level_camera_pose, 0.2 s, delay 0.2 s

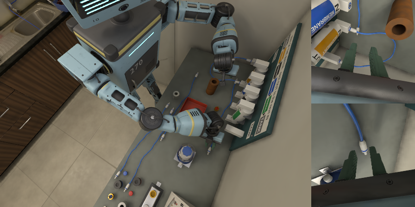R 207 889 150, 3 91 -41, 85 -24 -47, 26. L 329 728 513, 42 88 24, -81 24 53, 26. Base. Camera 935, -10 89 44, 99 12 0
R552722287503591459585476453026 L582682378542588524419524553026 B500500500

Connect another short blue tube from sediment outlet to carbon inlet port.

R552728285504591459585476454026
